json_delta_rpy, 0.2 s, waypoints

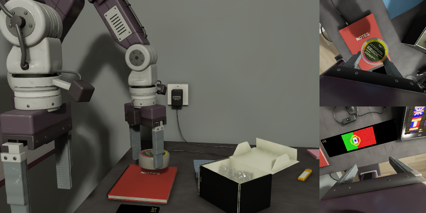R 288 -164 876, 0 0 -100, 0 -100 0, 110. L 374 168 825, 3 2 -100, 79 -61 1, 76. Camera 540 -561 1096, -17 97 -18, 98 18 -1

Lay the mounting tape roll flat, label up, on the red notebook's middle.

{"right": {"position": {"x": 0.5, "y": -0.1, "z": -0.1}, "rotation": {"roll": -0.1, "pitch": -0.1, "yaw": 0.0}}, "left": {"position": {"x": -26.4, "y": 11.5, "z": -48.0}, "rotation": {"roll": 0.9, "pitch": -0.2, "yaw": 0.6}, "grip": 0.63}}
